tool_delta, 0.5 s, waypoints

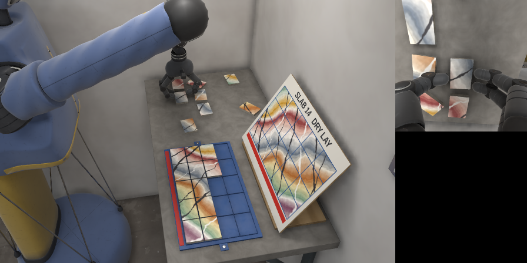R -83 949 1302, 0 100 0, -98 0 -19, 48, tips 0 -36 158, 15 34 160, -15 35 160. Base. Camera 1810, -1 66 75, 100 1 0

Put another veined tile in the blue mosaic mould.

R500500511500500500501t500500500i500500500m500500500 B500500500
